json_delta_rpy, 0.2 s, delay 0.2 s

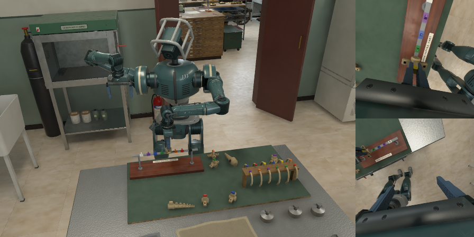R 289 -300 414, 0 0 -100, 0 -100 0, 110. L 434 -38 173, 0 0 -100, -99 -14 0, 9. Base. Camera 1748 76 1079, -87 -4 -49, -2 100 -3

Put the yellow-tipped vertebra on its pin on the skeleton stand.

{"left": {"grip": 0.26}}
